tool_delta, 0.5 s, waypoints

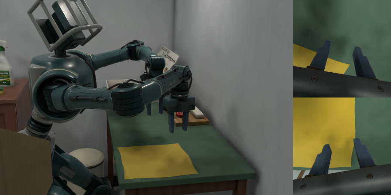R 122 473 1169, 1 100 0, 92 -1 39, 44. L 41 474 1357, 0 100 0, 92 0 39, 44. Base. Camera 584, 0 29 96, 100 -1 0

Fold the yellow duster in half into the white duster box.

R500500500500500500500 L500500500500500500500 B482471393
